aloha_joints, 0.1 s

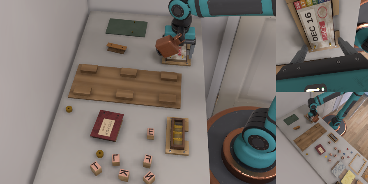R joints 50 -15 128 0 67 -119, 326 -317 30, 0 0 -100, -93 37 0, 95. Camera 795 606 906, -22 -64 -73, -95 30 2
[0.875, -0.262, 2.233, 0.003, 1.173, -2.069, 0.87]

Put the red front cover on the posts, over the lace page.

[0.814, -0.275, 2.187, -0.001, 1.225, -1.993, 0.87]
